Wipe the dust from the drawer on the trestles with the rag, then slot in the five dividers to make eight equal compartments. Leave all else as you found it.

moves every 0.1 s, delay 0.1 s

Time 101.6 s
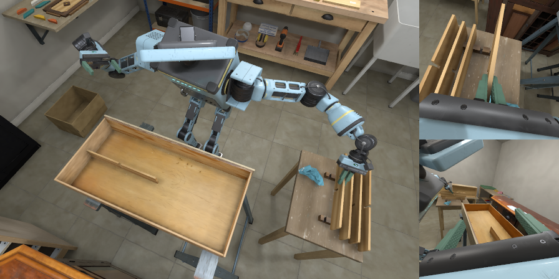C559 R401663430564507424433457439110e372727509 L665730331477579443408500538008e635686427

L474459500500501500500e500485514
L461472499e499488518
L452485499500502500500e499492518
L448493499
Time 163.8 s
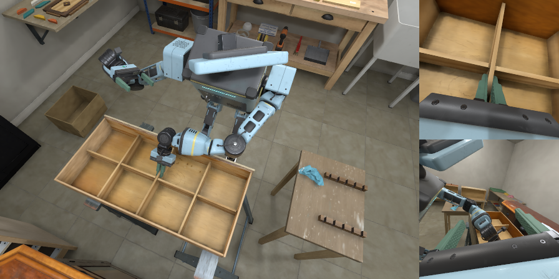C559 R441663410573507432440457432110e404727484 L451752347477579443408501539008e540706364

hold
hold
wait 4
L500500500500500500526
hold
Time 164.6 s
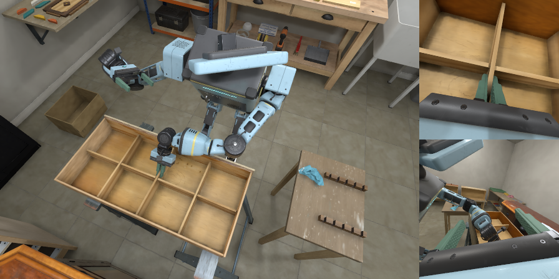C559 R441663409573507432440457432110e404727484 L451752347477579443408501538009e540706364

hold
hold
L500495500
L500478500
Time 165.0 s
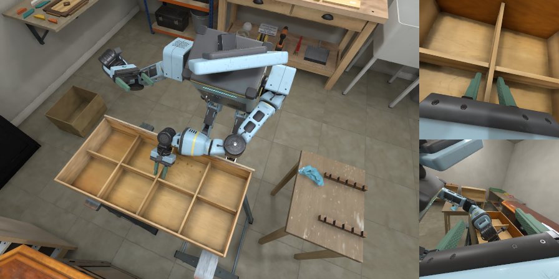C559 R441663409573507432440457432110e404727484 L451752347477579444408501538034e540706364

L500461500
L504452502
L510453505e504467489
L518457509498500501500e512468485
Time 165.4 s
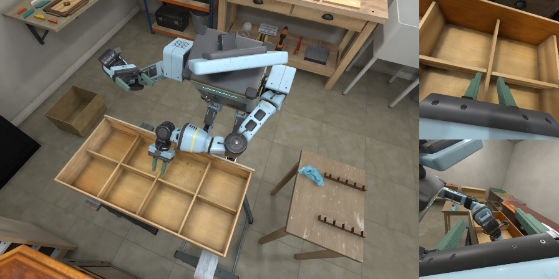C559 R441663409573507432440457432110e404727484 L452735348477579444408500539034e541695361

L526461514497500501500e518469484
L533467517497500501500e522470484
L536471518497499501500e523463486
L538474519497499501500e522461489
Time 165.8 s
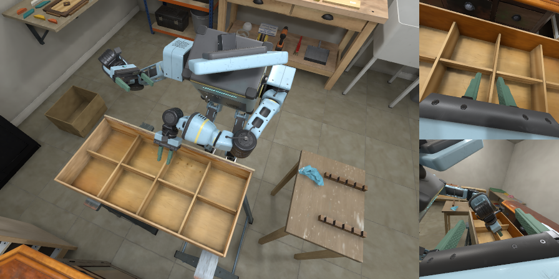C559 R441663409573507432440457432110e404727484 L465719354475576440408500539034e550681354

L538475519496500501500e523458492
L539475520496500502500e524452497
L539474520497499502500e524445503
L539475520497499501500e524445508
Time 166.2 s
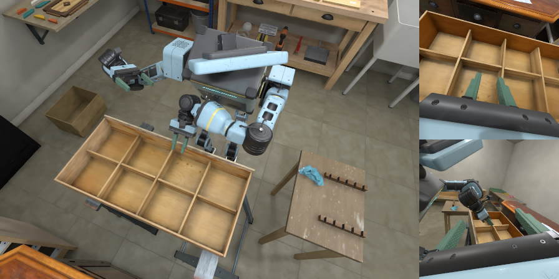C559 R441663409573507432440457432110e404727484 L482707362473572436408500538034e560660352

L537474520497499501500e522453510
L536477518497499501500e520470507
L532480515498500501500e519481504
L520487510499500500500e511490502
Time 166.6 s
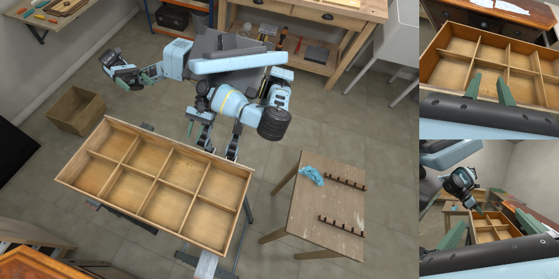C559 R441663409573507432440457432110e404727484 L498696370472567432407500538034e570645355

L508494505
hold
hold
hold
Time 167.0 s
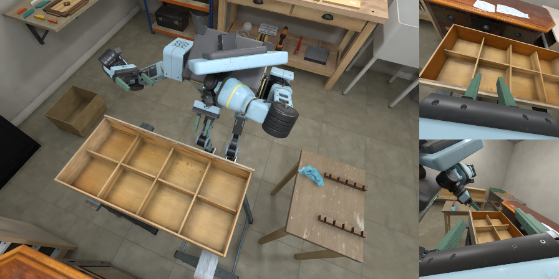C559 R441663409573507432440457432110e404727484 L501693372472567431407500538034e571644356

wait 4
L501500500
hold
L500500500
hold
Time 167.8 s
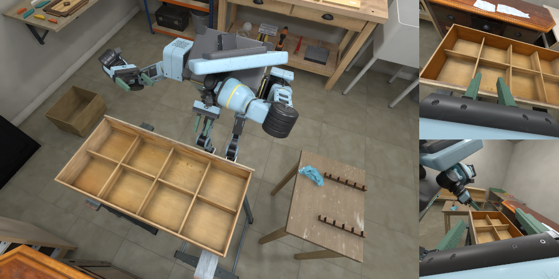C559 R441663409573507432440457432110e404727484 L502694372472567431407500538034e571644356

hold
hold
hold
hold
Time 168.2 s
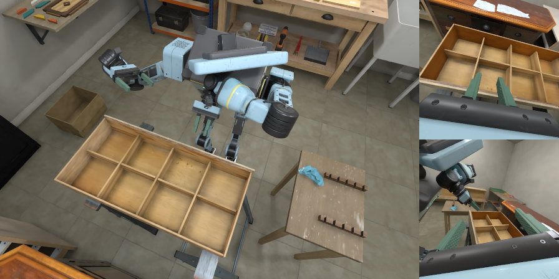C559 R441663409573507432440457432110e404727484 L502694372472567431407500538034e571644356

hold
hold
hold
hold
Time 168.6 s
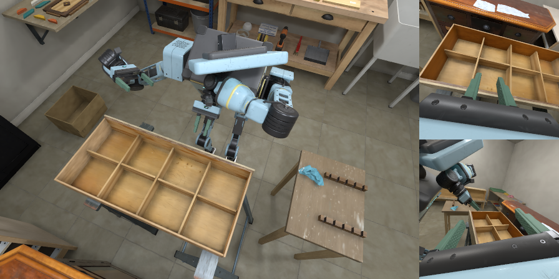C559 R441663409573507432440457432110e404727484 L502694372472567431407500538034e571644356

done
